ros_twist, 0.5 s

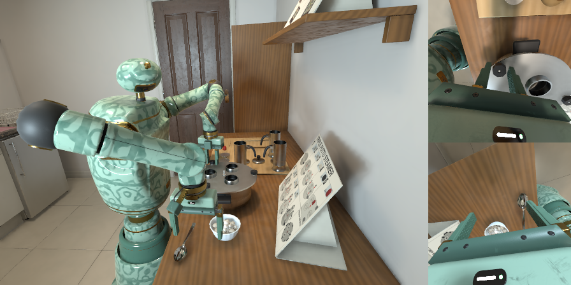R 364 -421 961, 0 0 -100, -99 10 0, 110. L 357 70 945, 0 0 -100, 96 -28 0, 36. Base. Camera 474 -916 1388, -10 94 -33, 99 8 -6

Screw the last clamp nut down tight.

right_twist: {linear: {x: 0.000, y: 0.000, z: 0.000}, angular: {x: 0.00, y: 0.00, z: 0.00}}
right_gripper: {position: 0.110}
left_twist: {linear: {x: 0.000, y: 0.000, z: 0.001}, angular: {x: 0.01, y: 0.01, z: 2.16}}
left_gripper: {position: 0.036}
cmd_vel: {linear: {x: 0.000, y: 0.000}, angular: {z: 0.000}}
